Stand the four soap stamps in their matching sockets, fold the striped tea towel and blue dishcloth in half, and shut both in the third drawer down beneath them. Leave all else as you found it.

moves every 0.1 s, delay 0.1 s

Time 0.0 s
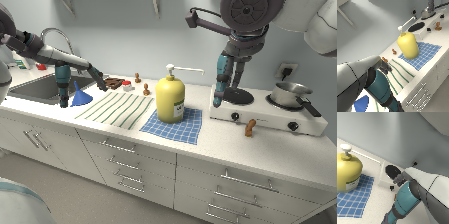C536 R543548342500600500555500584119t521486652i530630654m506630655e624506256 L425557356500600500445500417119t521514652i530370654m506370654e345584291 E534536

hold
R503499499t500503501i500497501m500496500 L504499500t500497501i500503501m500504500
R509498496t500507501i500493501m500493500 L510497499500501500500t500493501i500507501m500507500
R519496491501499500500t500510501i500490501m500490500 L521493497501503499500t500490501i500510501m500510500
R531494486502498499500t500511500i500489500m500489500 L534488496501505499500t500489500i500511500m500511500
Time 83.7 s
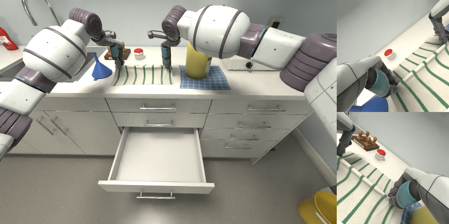C546 R497587426500600501487499599000t520550654i531563655m505560653e591538326 L431588428500600501482501402000t521454654i531438655m511439655e381574305 E500546

hold
hold
R500493500 L500493500
R500485500 L500485500
R500472500e497483501 L500472500e500484506
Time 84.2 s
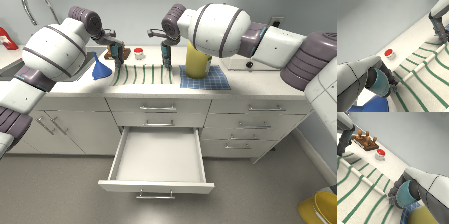C546 R497585426500600500487500599000t520550654i531563655m505560653e591538326 L431586428500600500482500402000t521454654i531438655m511439655e381574305 E500546

R500463500e496478500 L500463499e501479509
R500455499e496477500 L500455498e502477509
R500457494e499479499 L501457495e502479507
R502464483e508482496 L503465483
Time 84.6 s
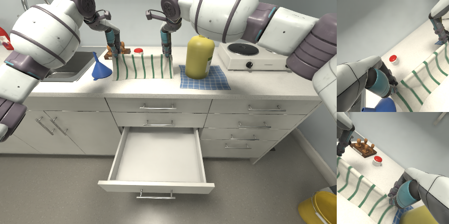C546 R497569426500600501487499599000t520550654i531563655m505560653e590529326 L431570427500600501482501402000t521454654i531438655m511439655e382566309 E500546

R505475470e521488491 L505475469500501500500
R508486457501501500500e530494488 L507486457501501500500
R508493449e534494485 L508493449
R508497446501500500500 L508499446501500499500
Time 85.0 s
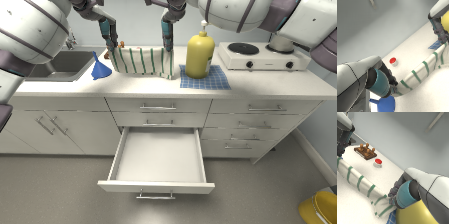C546 R499559411499600502487498599000t520550654i531563655m505560653e598523322 L433560413500600502481502402000t521454654i531438655m511439655e376563305 E500546

R508498446 L507499446
R508500446500500500500e528499485 L508501446500500500500
R509499447e526495485 L508500447500500500500
R509502447500500500500e524498486 L508502447500501499500
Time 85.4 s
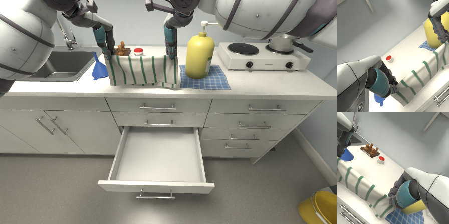C546 R503558388499600505487495599000t520550654i531563655m505560653e612523315 L437559390500600505482505402000t521454654i531438655m511439655e366568294 E500546

R508505447500500500500e523501486 L508506447500501499500
R508515449500500500500e522505487 L509516449500500499500
R508524454501500500500e520509487 L508525454500500499500e481509471
R508537464501500500500e516517490 L507537464500500500500e482512469
